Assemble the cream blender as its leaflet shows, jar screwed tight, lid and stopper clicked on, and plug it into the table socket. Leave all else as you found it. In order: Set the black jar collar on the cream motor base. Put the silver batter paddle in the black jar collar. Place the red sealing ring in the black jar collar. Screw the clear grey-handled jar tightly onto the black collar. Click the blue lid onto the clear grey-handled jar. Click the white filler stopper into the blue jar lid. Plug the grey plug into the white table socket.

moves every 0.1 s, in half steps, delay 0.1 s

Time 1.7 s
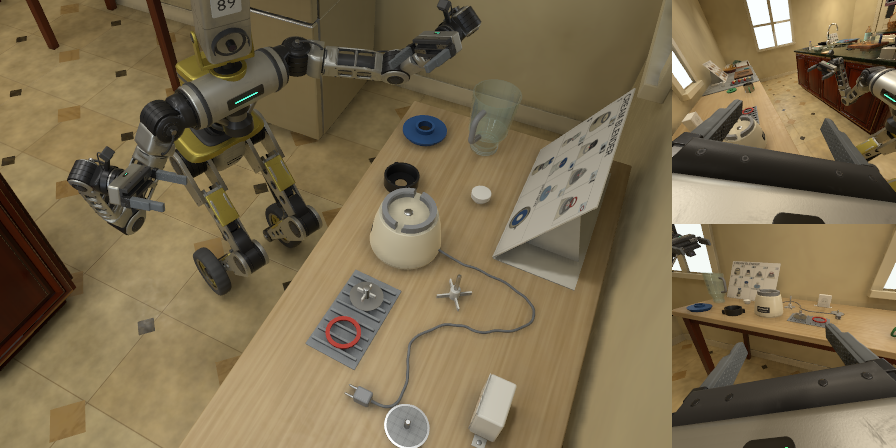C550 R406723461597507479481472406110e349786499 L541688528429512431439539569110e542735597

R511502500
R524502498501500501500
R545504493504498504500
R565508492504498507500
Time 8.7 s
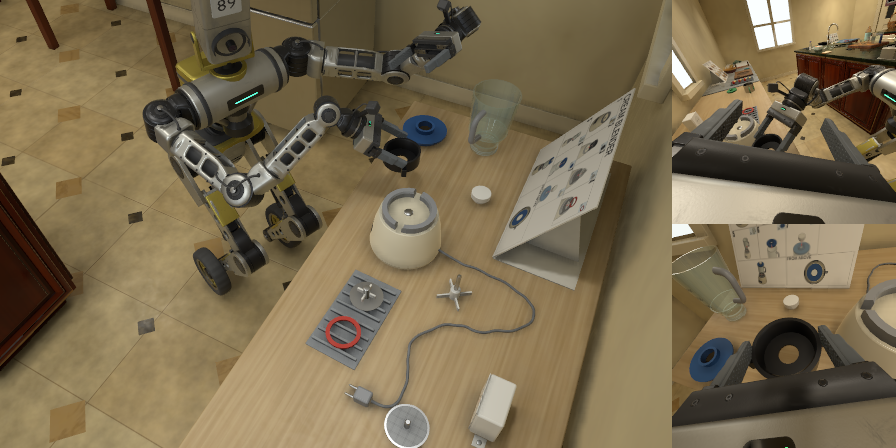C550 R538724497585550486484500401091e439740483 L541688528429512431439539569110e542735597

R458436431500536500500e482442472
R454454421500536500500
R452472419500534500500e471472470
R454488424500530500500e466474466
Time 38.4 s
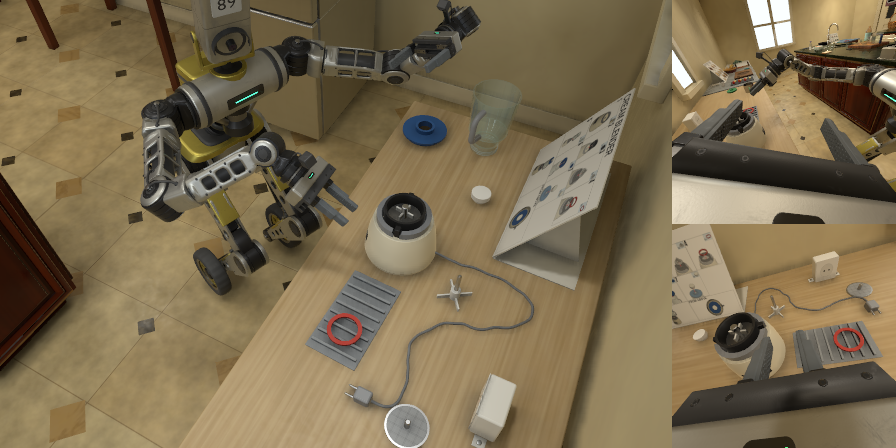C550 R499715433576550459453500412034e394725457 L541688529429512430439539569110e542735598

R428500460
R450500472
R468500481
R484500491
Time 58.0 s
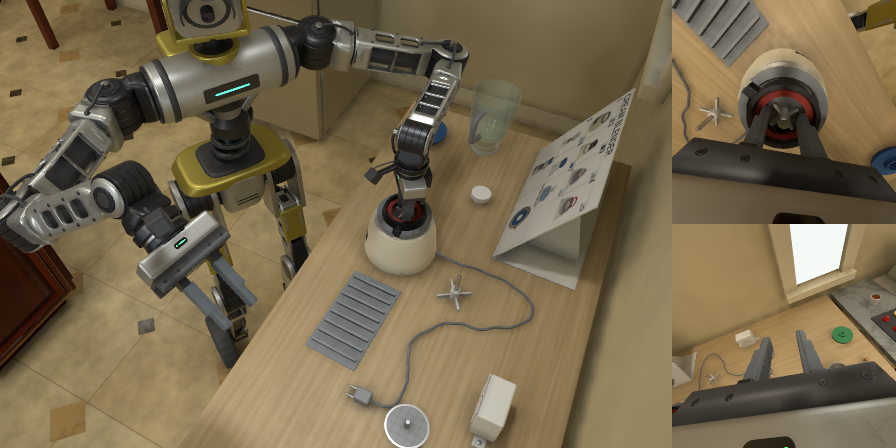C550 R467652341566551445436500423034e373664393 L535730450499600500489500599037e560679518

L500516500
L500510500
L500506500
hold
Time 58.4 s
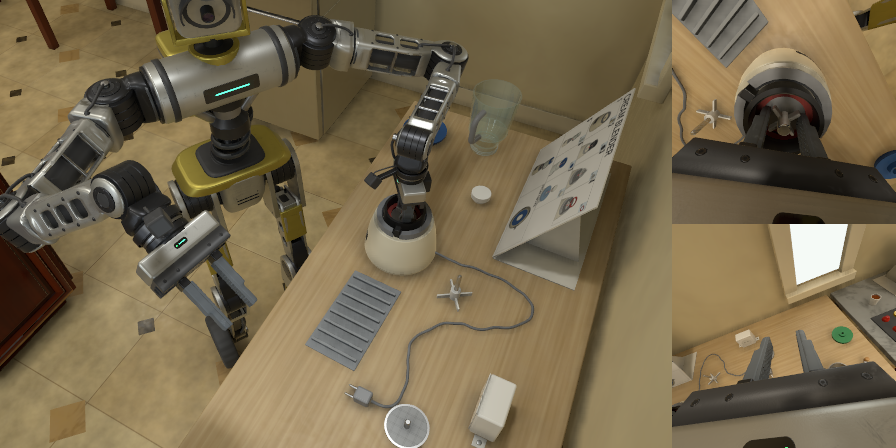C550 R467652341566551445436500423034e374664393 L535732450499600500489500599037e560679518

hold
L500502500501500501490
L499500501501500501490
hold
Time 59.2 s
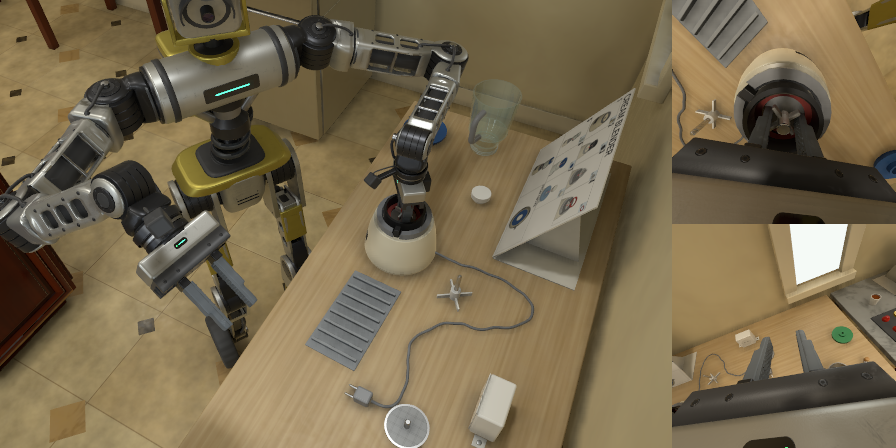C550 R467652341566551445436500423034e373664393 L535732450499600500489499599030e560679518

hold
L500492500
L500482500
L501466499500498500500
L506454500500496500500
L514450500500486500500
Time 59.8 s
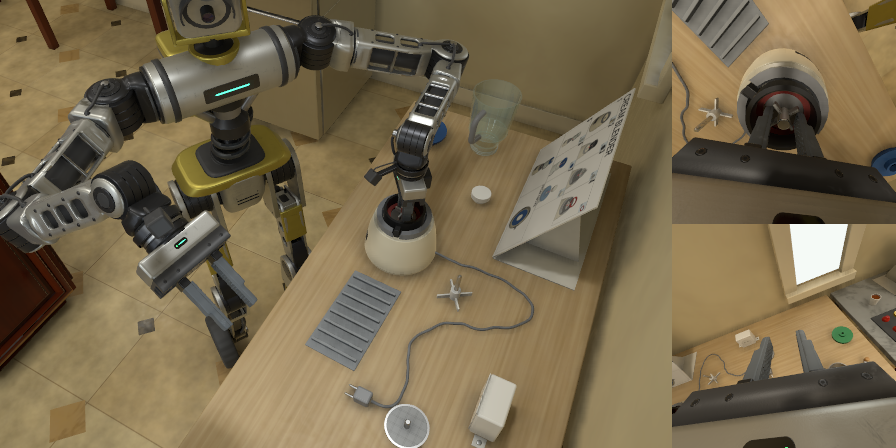C550 R467652341566551445436500423034e374664393 L535727450499600500488500599030e560677517

L530454500500474500500
L548466501500458500500
L561478502500446500505
L571486503500436500500
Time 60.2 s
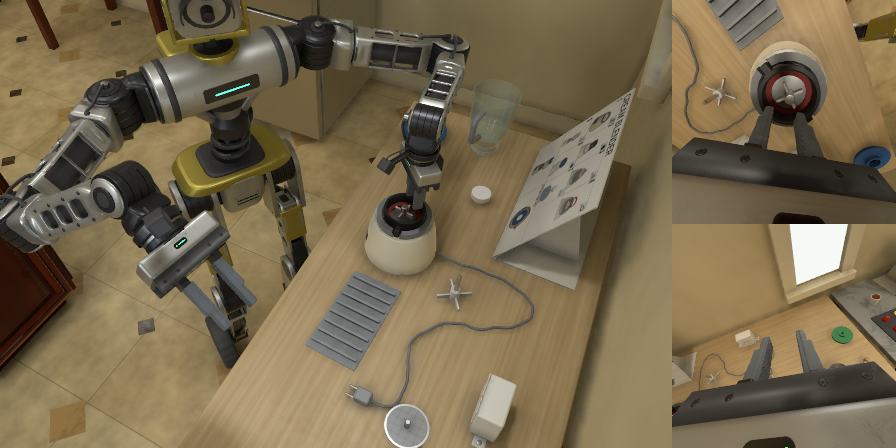C550 R467652341566551445436500423034e374664393 L543718450499600500465500594032e561674520

L578490505501430499506
L580494509501428499500
L580494512500428500506
L580492514500428500500
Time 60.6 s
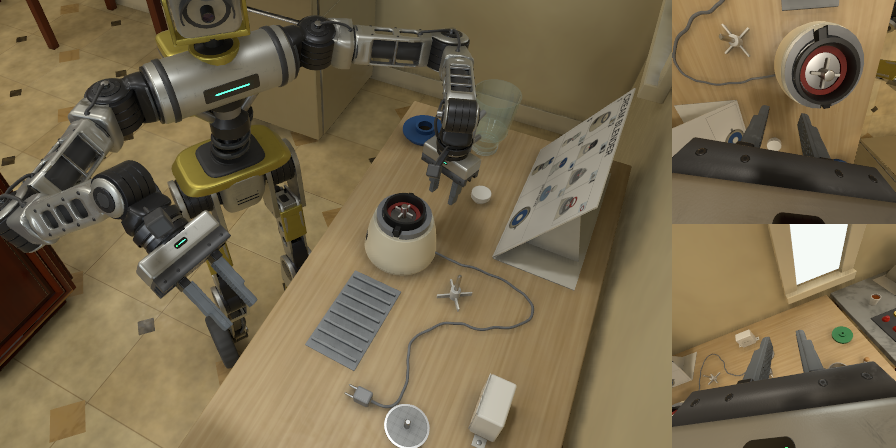C550 R467652341566551445436500423034e373664393 L559716452499600500423499564047e561673523

L577492517500428500505
L576492522500428497500e500488511
L574492526500428497506e500488511
L573490530501428499500e499490513
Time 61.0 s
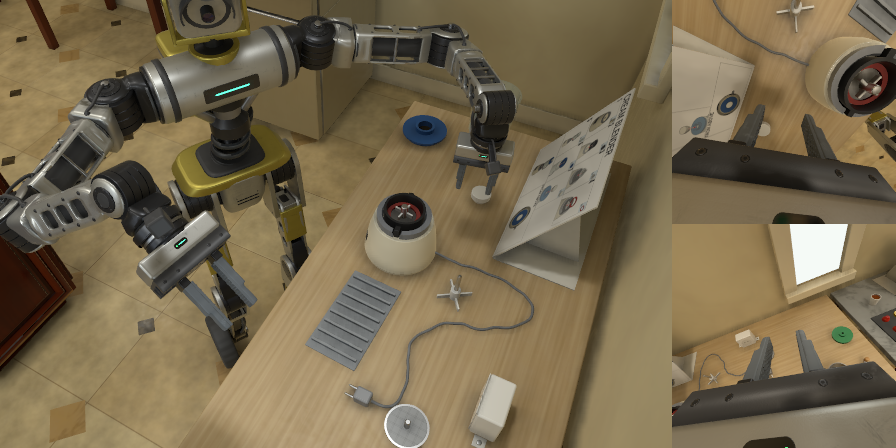C550 R467652341566551445436500423034e373664393 L576715456499600500401499515058e561671526

L570490536500428500506
L568490542500428500500
L564492546501430499505
L558490552501430499500
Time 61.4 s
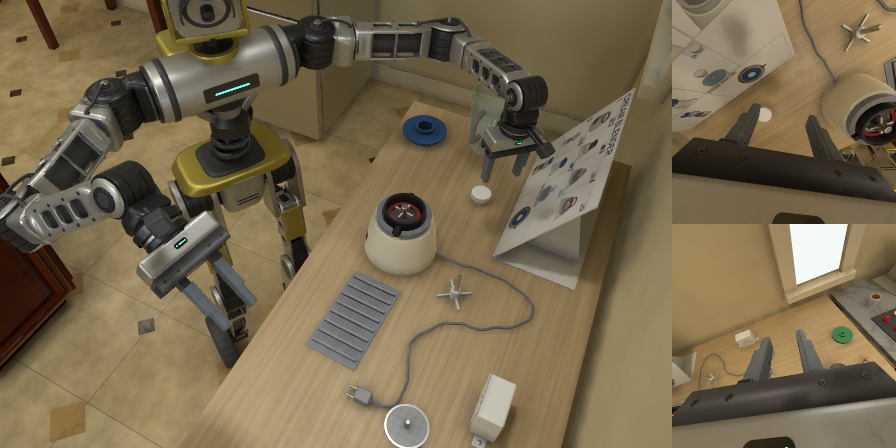C550 R467652341566551445436500423034e373664393 L591713464499600499407499462069e561670528

L553490558501428499506
L546490562500428500500
L540490568500428500500
L533490570501428499500
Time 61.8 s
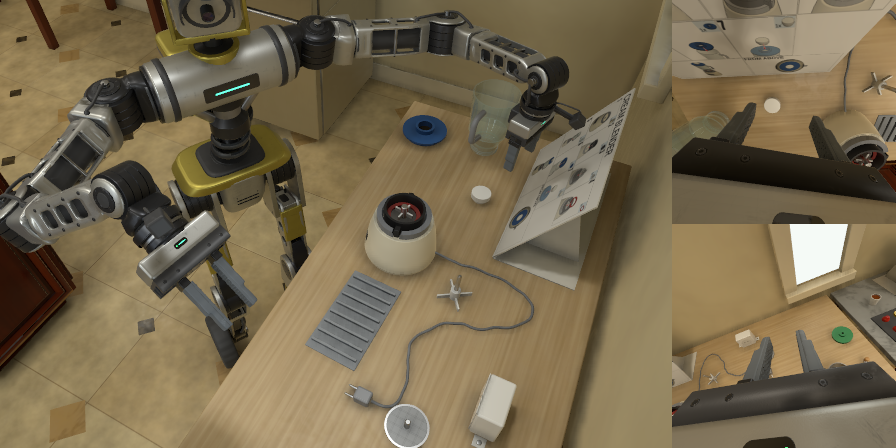C550 R467652341566551445436500423034e373664393 L602710476499600499439499420075e560669535

L528490573501428499500
L522490576500428500500
L517490579500428500500
L510492578500428500500
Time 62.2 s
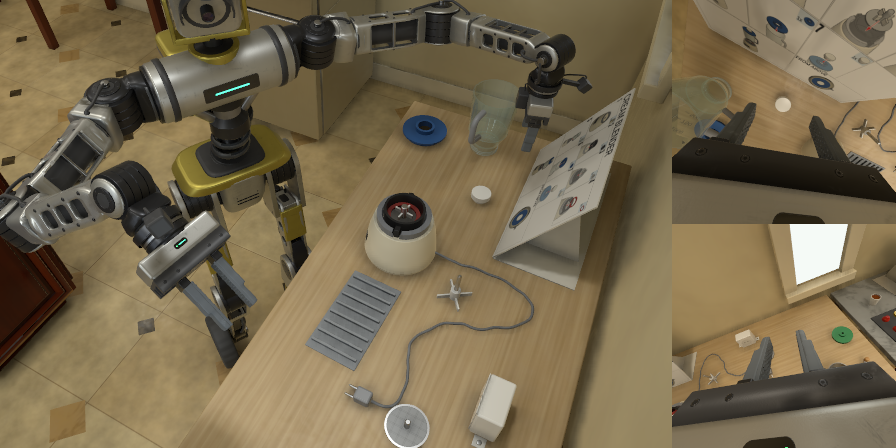C550 R467652341566551445436500423034e373664393 L608708492500600499489499401075e557666544

L504492578500428500500
L500492579501428501500
L497492579501428501500
L494492579500428500500
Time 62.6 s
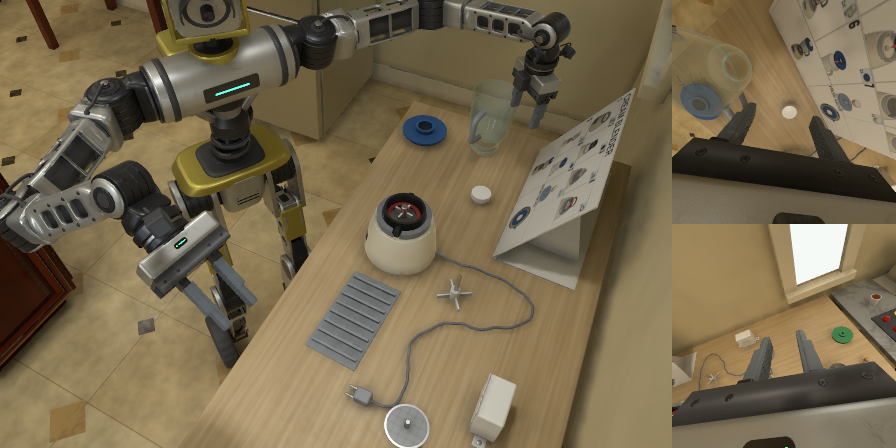C550 R467652341566551445436500423034e373664393 L608707509500600500541500409075e552663555

L490492578500428500500e469486551
L486492580501428501500e466490548
L486492577501430501500
L485494568500438500500
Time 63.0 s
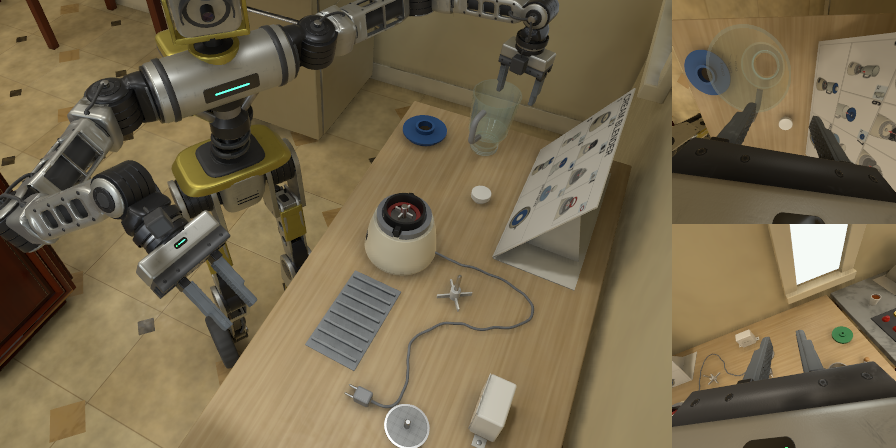C550 R467652341566551445436500423034e373664393 L606705526500600500582500443075e545660566

L486496556500448500500
L490498540501462501500
L494498527501476501500
L496498513500488500500
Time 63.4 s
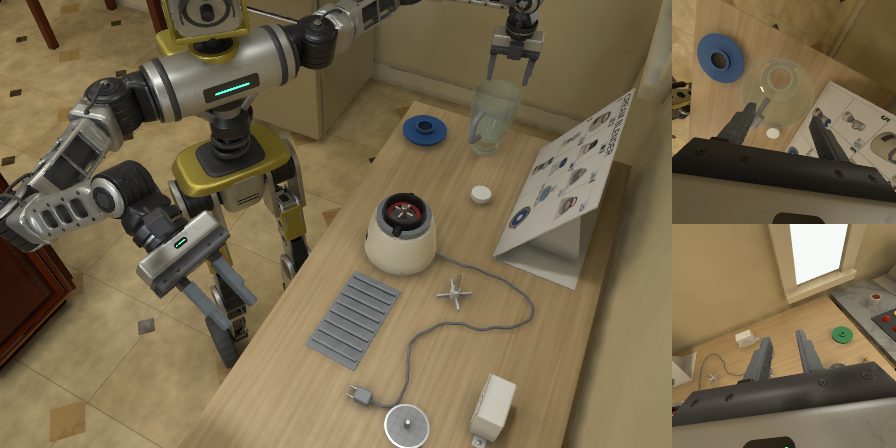C550 R467652341566551445436500423034e373664393 L604704537500600500597500474075e540658571

L499500504
hold
L501500499
hold
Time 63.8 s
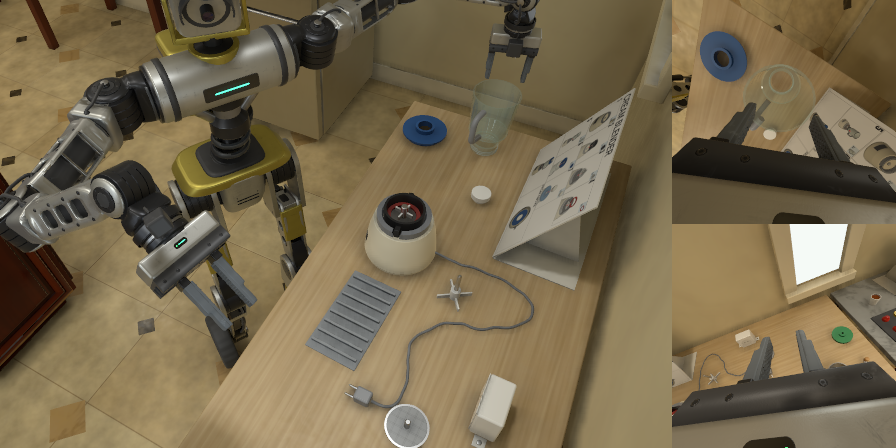C550 R467652341566551445436500423034e373664393 L603704538500600500597500478075e540658571

hold
hold
L497510500
L494522500
L492534500
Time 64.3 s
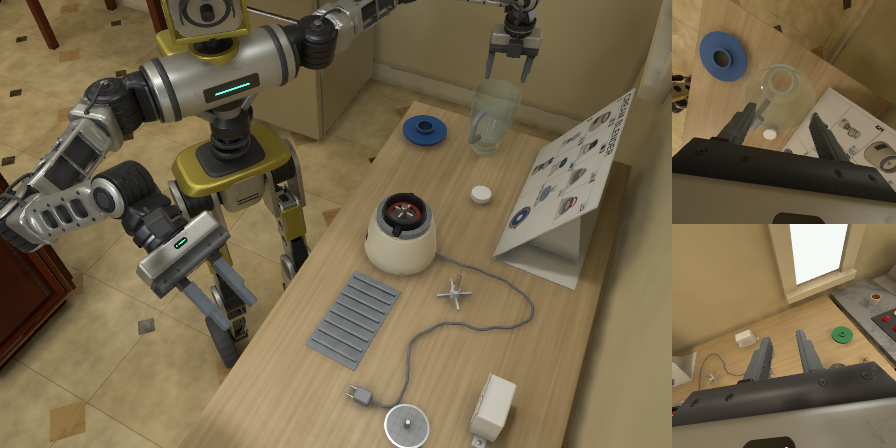C550 R467652341566551445436500423034e373664393 L603705538500600500597500477075e540658572

L492544500
L494546500
L497544500
L497538500e499506501
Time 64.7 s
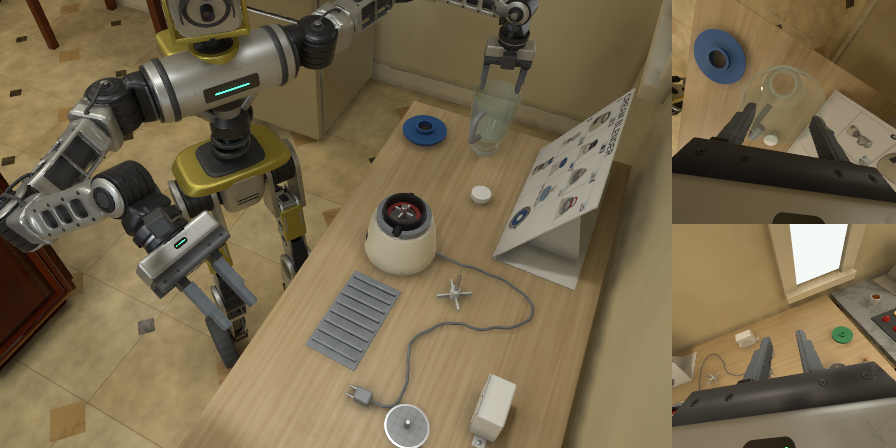C550 R467652341566551445436500423034e373664393 L602714538500600500597500477075e539657572

L497534500e503512500
L500524500e500504500
L501516499e501498499
Le500500500
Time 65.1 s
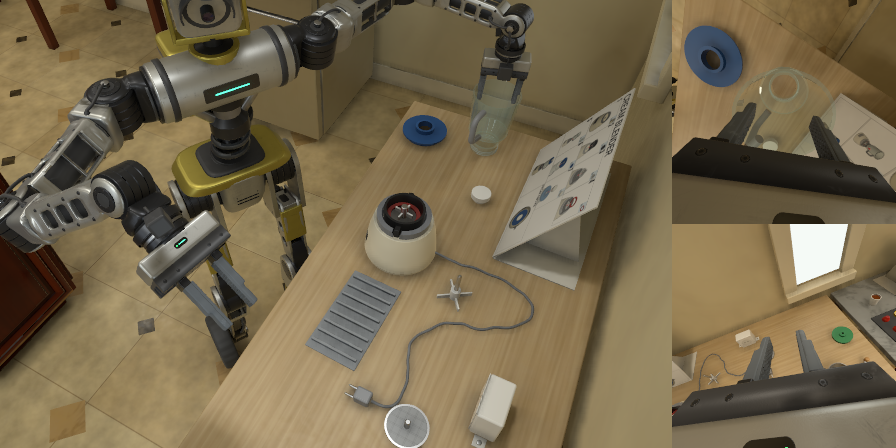C550 R467652341566551445436500423034e373664393 L601721538500600500597500477075e539658572

L500502500500500500519
L500500500
hold
hold
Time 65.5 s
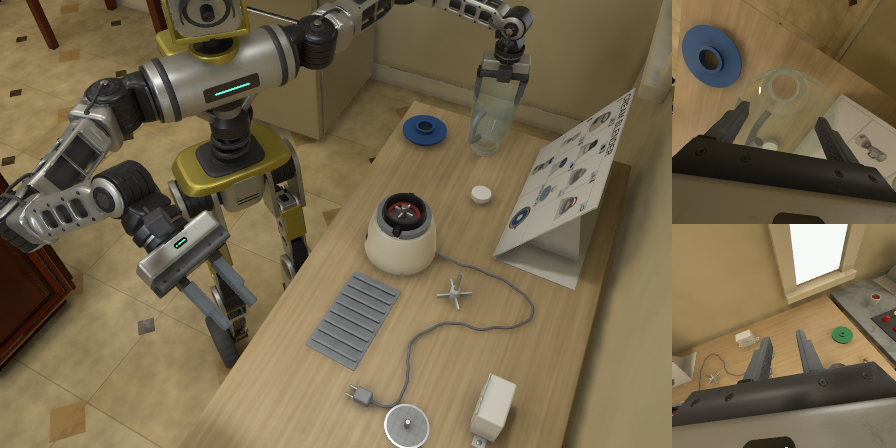C550 R467652341566551445436500423034e373664393 L601721538500600500597500477092e539659572

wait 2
L500496500500500500518
L500490500
L500480500
L500468500
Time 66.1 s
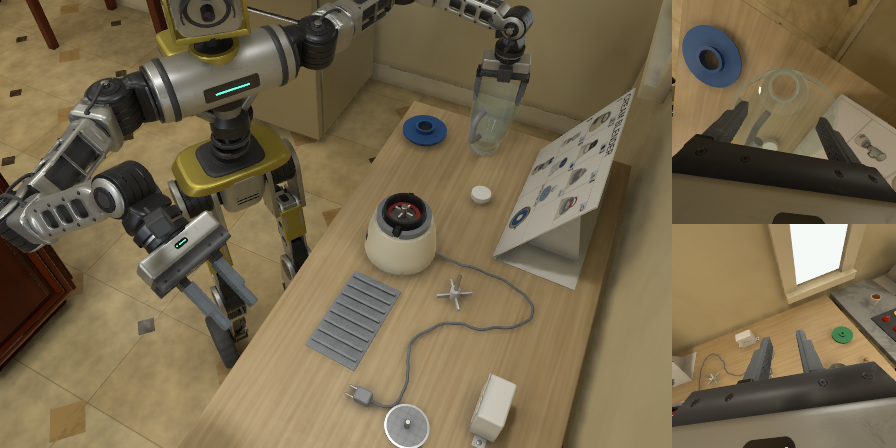C550 R467652341566551445436500423034e373664393 L601720538500600500597500477096e539658573

L500450500
L500438500
L500446500
L500462500
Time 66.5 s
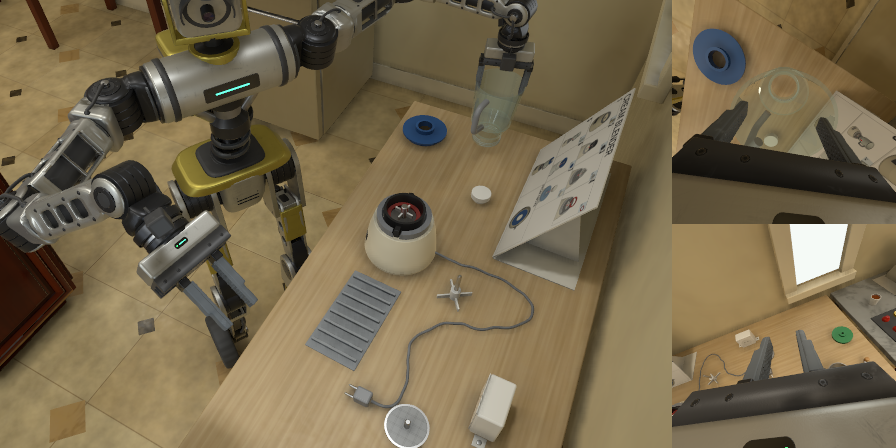C550 R467652341566551445436500423034e373664393 L601710538500600500597500477096e538657573

L500480500
hold
hold
hold
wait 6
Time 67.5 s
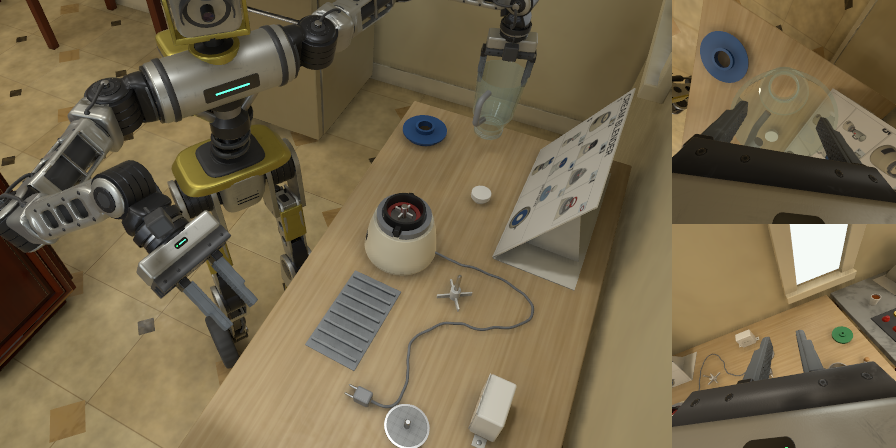C550 R467652341566551445436500423034e373664393 L602707538500600500597500477096e538657573

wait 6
L501496487500502500500
L503492473
L506486453500504500500
L506482438500506500500
L509478418500508500500
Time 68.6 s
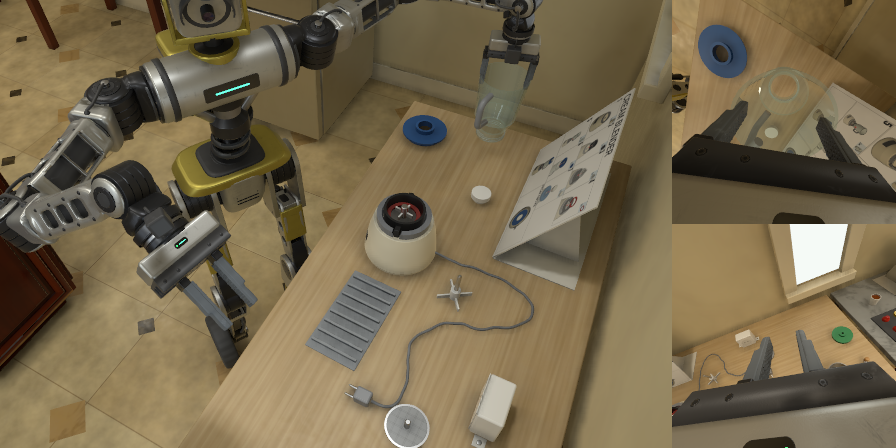C550 R467652341566551445436500423034e373664393 L602705531500600500597500475096e543658568

L508474404500508500500
L502472398500508500500
L497470398499508501500
L491470398499508501500
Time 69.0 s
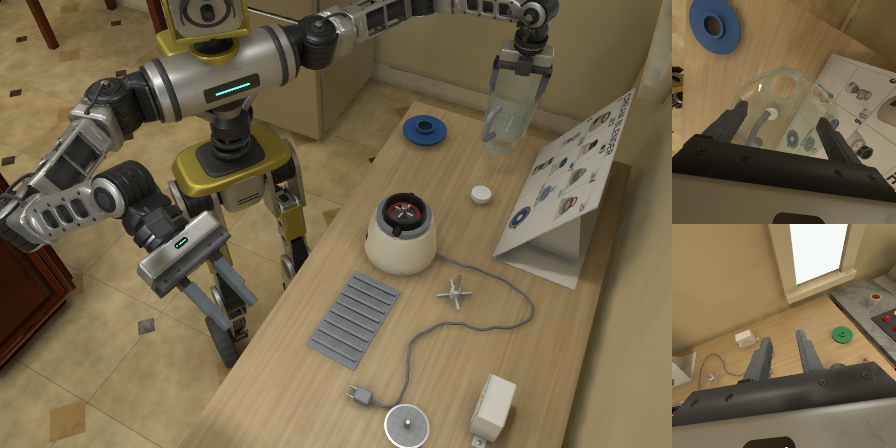C550 R467652341566551445436500423034e373664393 L603700511500600501595500469096e552663555

L487470397499508499500
L481470400499510499500
L474468402500510500500e526506426
L467468403500508500500
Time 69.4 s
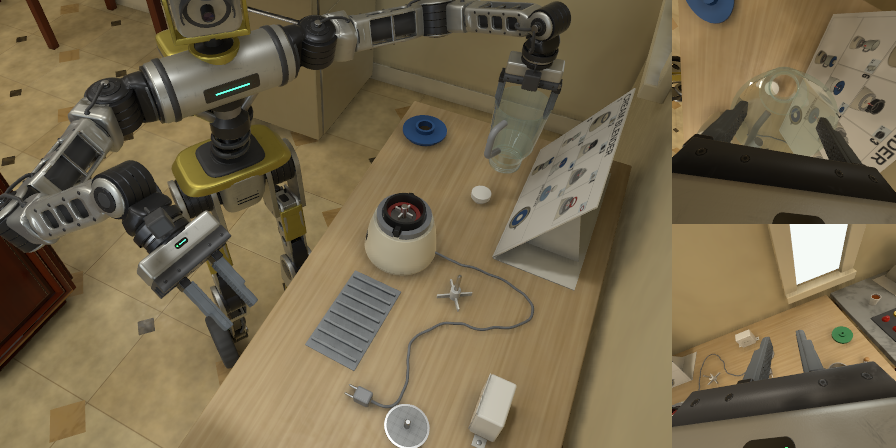C550 R467652341566551445436500423034e373663393 L600693489500600500593500463096e559666539

L463468405497508500500
L457470408499510501500
L452468411500510500500
L443468414499508499500e503462448
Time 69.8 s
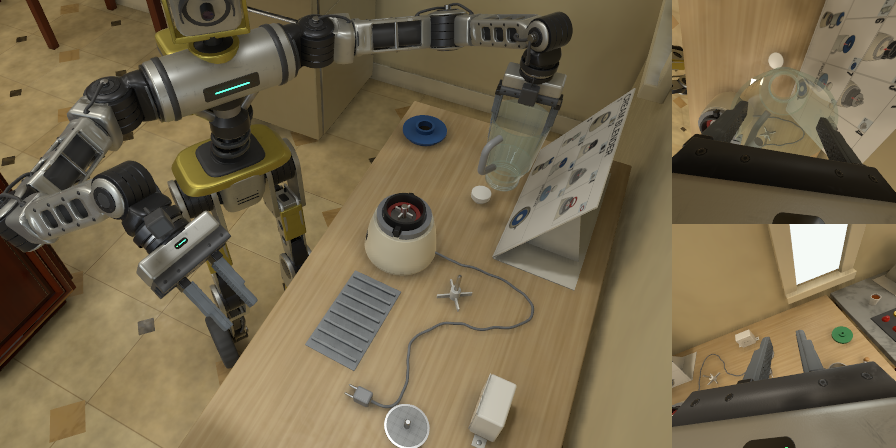C550 R467652341566551445436500423034e373663393 L592687469500600501590501457097e561662524

L438470417497508500500e500466448
L435470423499508501500e497472445
L431470424500510500500e494474445
L427470429500510500500e491466445
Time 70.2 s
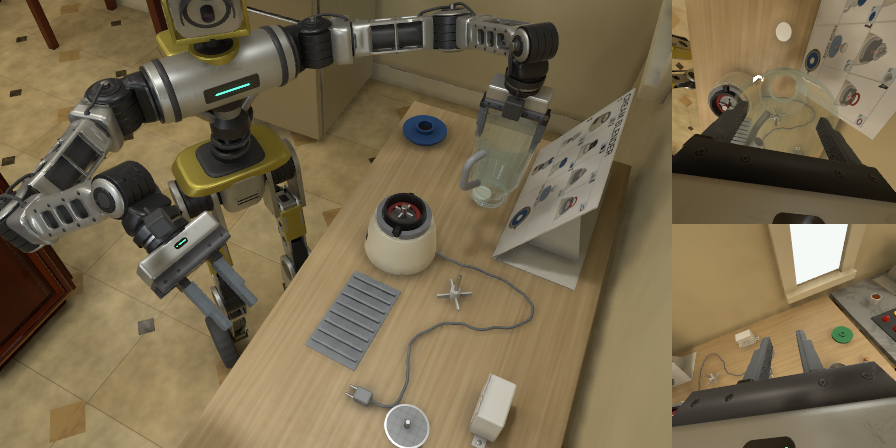C550 R467652341566551445436500423034e374664393 L578681452500600500588500452097e560656513

L424472435500508500500e487460452
L432476444500508500500e486460459
L442478454e485460469
L458484469499504501500e488470481
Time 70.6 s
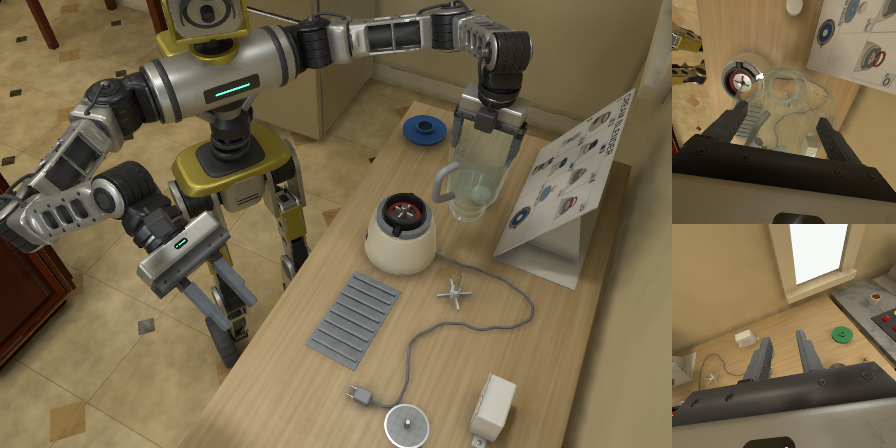C550 R467652341566551445436500423034e373664393 L563676438500600501585500447097e558647504

L474490481e491478489
L487494491e496490493
hold
L500498500500502500500
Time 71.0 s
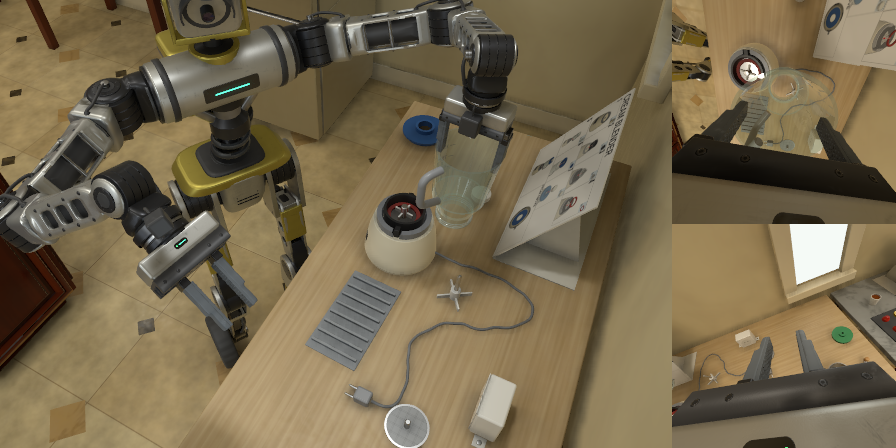C550 R467652341566551445436500423034e373664393 L558674435499600500584500446097e556645502

hold
hold
hold
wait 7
L489498506
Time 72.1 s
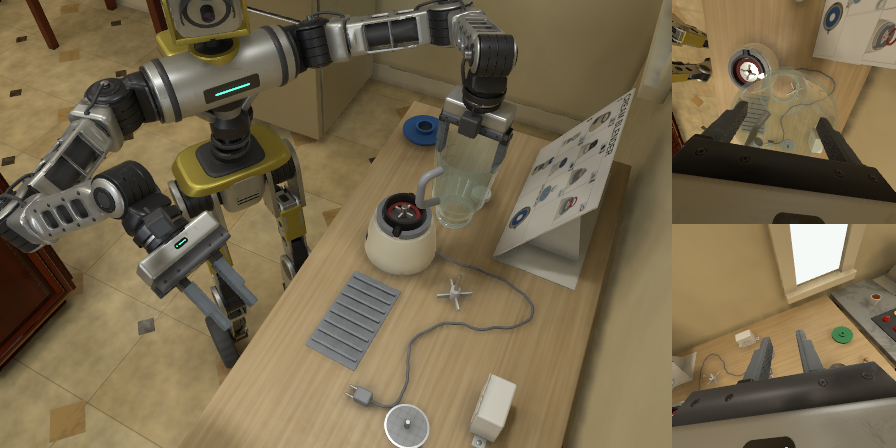C550 R467652341566551445436500423034e373664393 L558674435500600500583500445097e556645502

L478498515e502492518
L461498527e501482534
L447500536e500478541
L439504539e499478542
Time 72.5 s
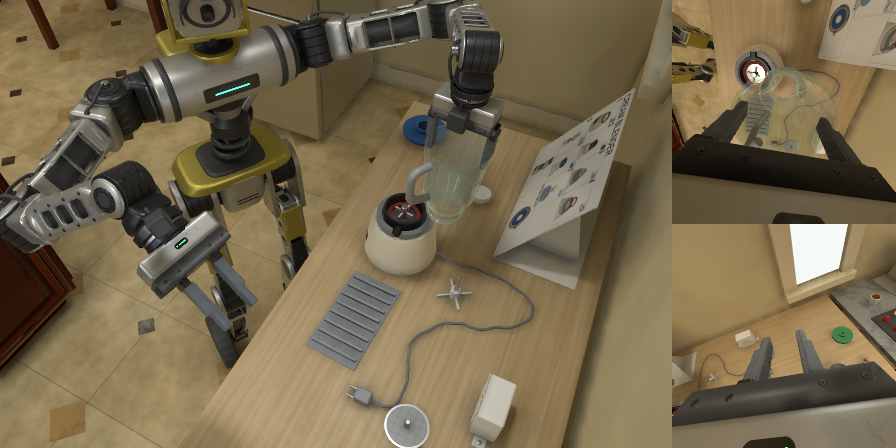C550 R467652341566551445436500423034e373664393 L551675440500600500583500445097e557642508

L440506540500500500500e496476543
L446510537e496480537
L451514531500500500500
L463520525
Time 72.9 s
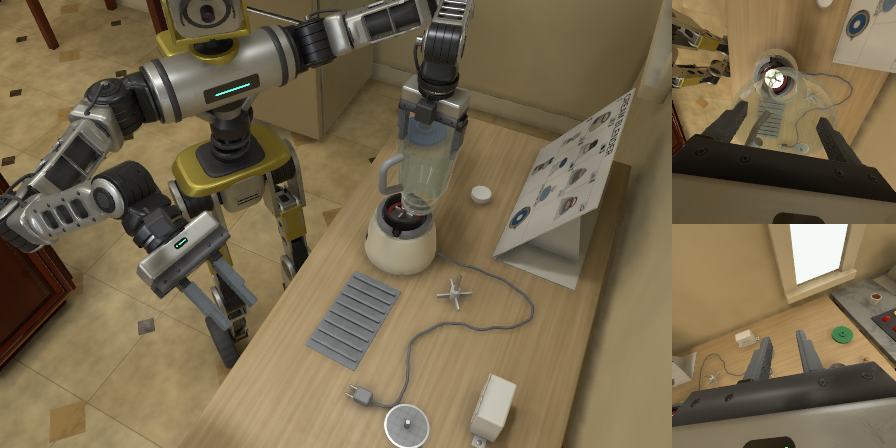C550 R467652341566551445436500423034e373664393 L539677448500600500584499445097e556639516

L474524516
L486526509
L493526504
L496526502500500500500
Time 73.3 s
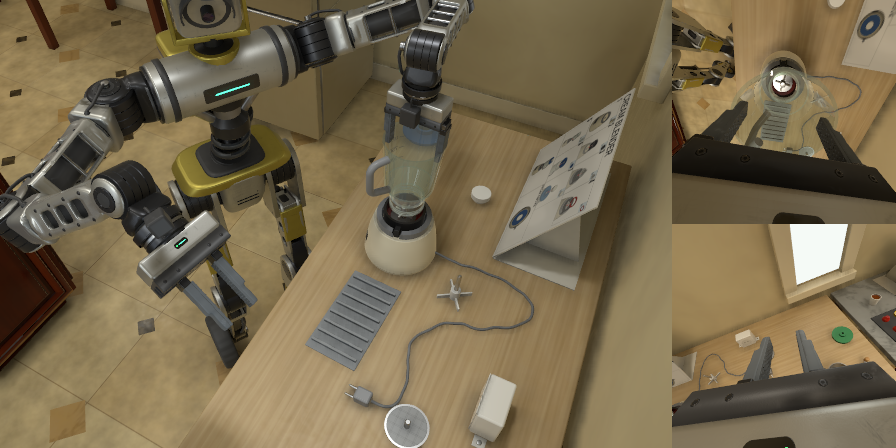C550 R467652341566551445436500423034e373664393 L535683450500600499583500445097e557641518

L500524500
L500522500
L500520500
L500516500
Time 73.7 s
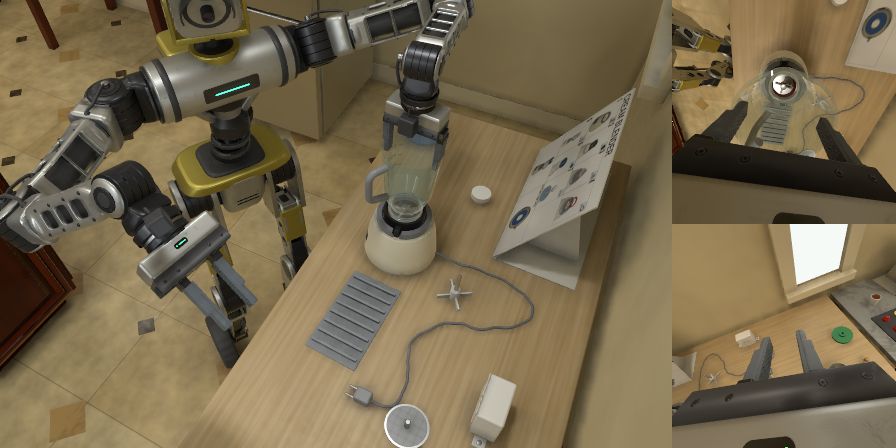C550 R467652341566551445436500423034e373664393 L535688450500600499584499445097e558643518

L500510500
hold
hold
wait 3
L500506500500522500500
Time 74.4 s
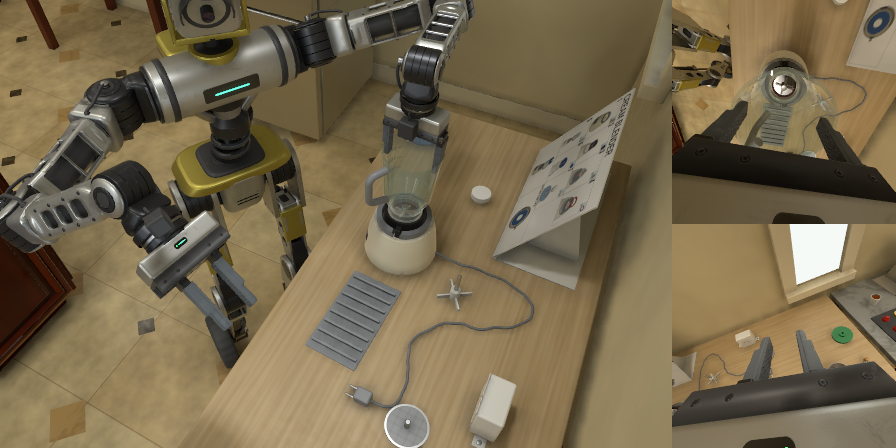C550 R467652341566551445436500423034e373664393 L535689450500600500584499445097e558643518

L500506500500550500500
L500506500500580500500e501504501
L499506501500600500500
L499506501500610500500
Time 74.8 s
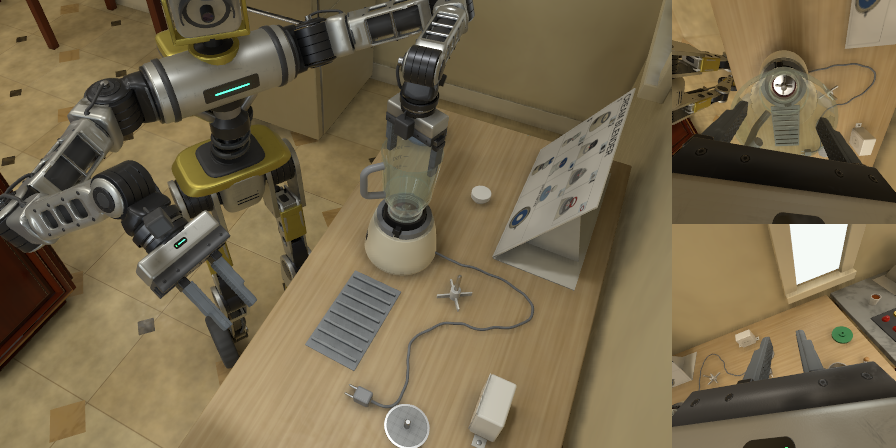C550 R466652341566551445436500423034e373664393 L535689450500600500554500416097e558644518

L501506501500614500500
L501506501500614500500e503508503
L501506501500612500500
L501506501500612500500
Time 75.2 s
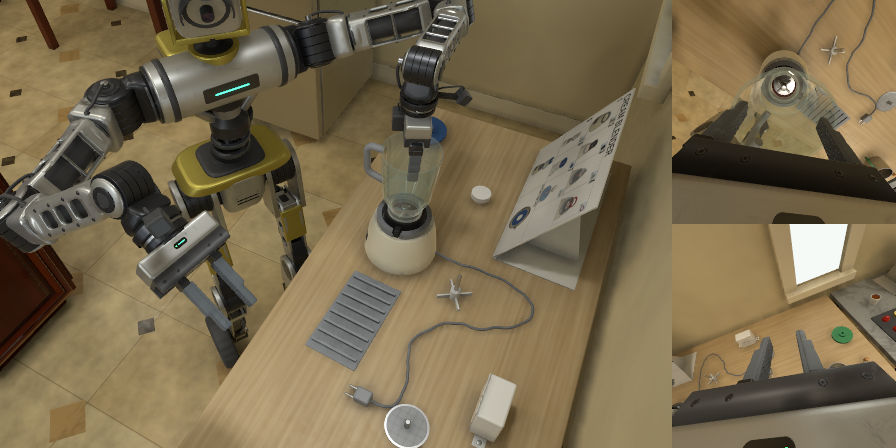C550 R466652341566551445436500423034e373664393 L535689450500600500475500403097e559646517

L501506501500614500500
L501506501500614500500e501506501
L501506501500612500500
L501506501500612500500
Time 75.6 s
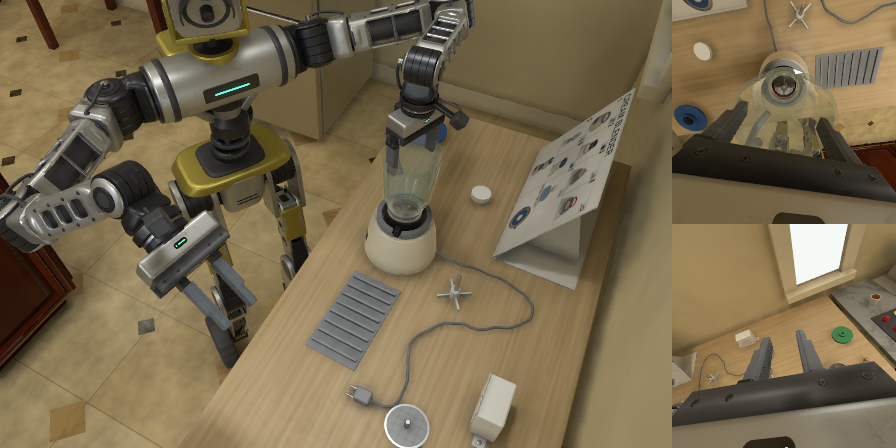C550 R466652341566551445436500423034e373664393 L535689450500600500412500453097e559647517

L501506501500612500500
L501506501500612500500
L501506501500614500500e501506499
L501506501500614500500
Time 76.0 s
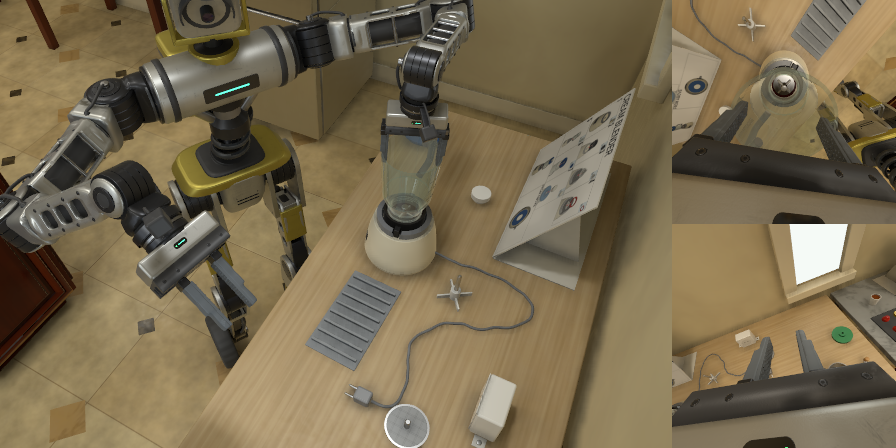C550 R467652341566551445436500423034e373664393 L535690450500600500406500533097e560649516

L501506501500612500500
L501506501501612499500e501506499
L501506501501612499500
L501506501500614500500
